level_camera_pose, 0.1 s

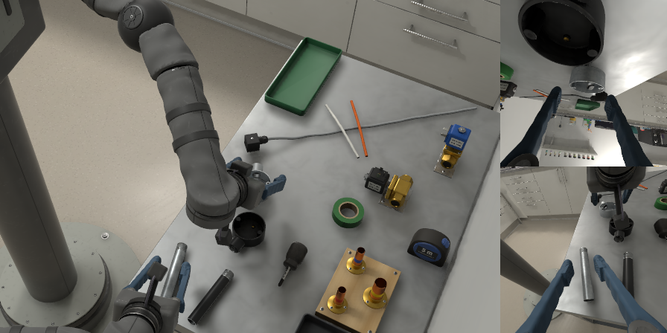R -105 1066 581, 18 52 84, 98 0 -21, 38. L 54 1064 797, 33 64 69, -90 0 43, 81. Camera 1118, 3 79 61, 100 -4 0
R474767395518552584598500479038 L513766449533564569410500543081

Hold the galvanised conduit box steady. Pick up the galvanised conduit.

R474772398518552584598500479038 L514772452535564568411500545081
